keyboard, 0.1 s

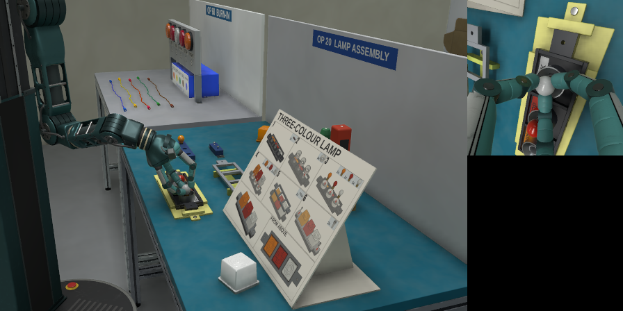R -130 555 1246, 50 87 0, -87 50 3, 16, tips 0 -16 151, 14 8 151, -14 8 151. Base. Camera 608, 0 35 94, 100 -1 0

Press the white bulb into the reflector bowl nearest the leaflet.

> thumb 0 -6 5 index 7 5 10 middle -6 5 8
